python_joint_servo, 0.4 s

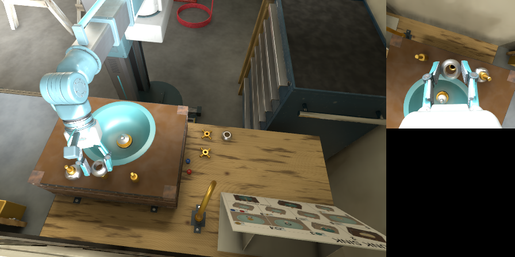R joints 89 98 118 118 9 -70 161, 100 -795 247, 16 -47 -87, -94 -33 0, 47. Torso joints 632. Camera 362 -970 823, -3 49 -87, 99 11 3
arm.servo_j([1.551, 1.719, 0.118, 0.118, 0.163, -1.227, 2.809])
arm.gripper.move(0.047)
torso.move(0.632)

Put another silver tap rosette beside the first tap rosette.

arm.servo_j([1.558, 1.700, 0.118, 0.118, 0.163, -1.207, 2.805])
arm.gripper.move(0.037)
